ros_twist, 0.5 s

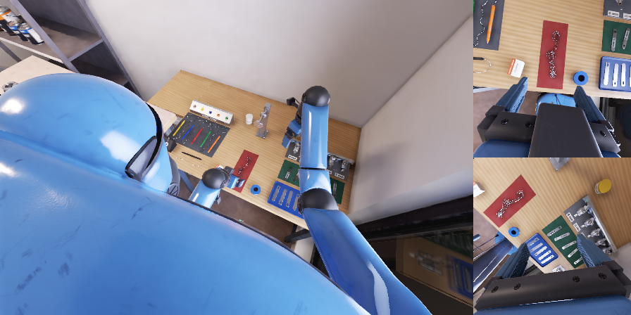R 580 98 280, 6 4 -100, 96 -29 4, 94. L 329 242 144, 48 5 -87, 10 -99 0, 94. Camera 84 39 876, 40 29 -87, 58 -81 0

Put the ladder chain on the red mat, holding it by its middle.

finished: true
